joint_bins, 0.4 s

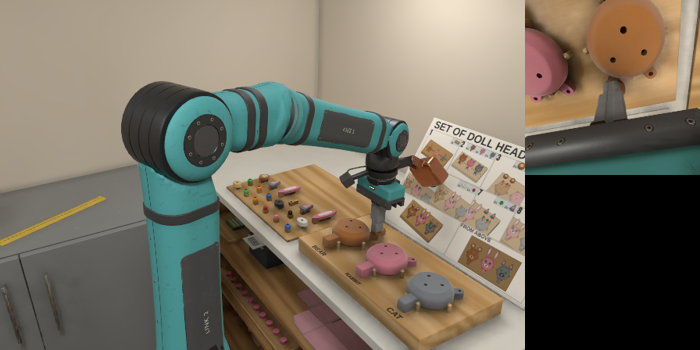R joints -27 -3 114 0 69 17, 544 244 75, 0 1 -100, -17 99 1, 0. Base. Camera -10 -617 666, 28 87 -41, 95 -32 -3

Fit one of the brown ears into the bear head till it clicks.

124 126 119 128 139 132 0 128 128 128
